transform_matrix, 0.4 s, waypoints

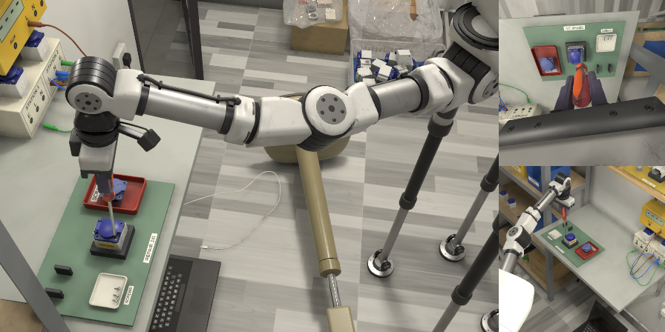R 948 18 255, 10 -1 -99, 27 96 2, 22. Base. Camera 883 662 1066, -18 -59 -79, -96 29 0
matrix: -0.957 0.271 0.104 0.948 0.272 0.962 -0.009 0.018 -0.102 0.020 -0.995 0.255; gripper: 0.022
base: 0.000 0.000 0.000

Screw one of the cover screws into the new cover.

matrix: -0.917 0.386 0.101 0.949 0.387 0.922 -0.015 0.017 -0.099 0.025 -0.995 0.249; gripper: 0.000
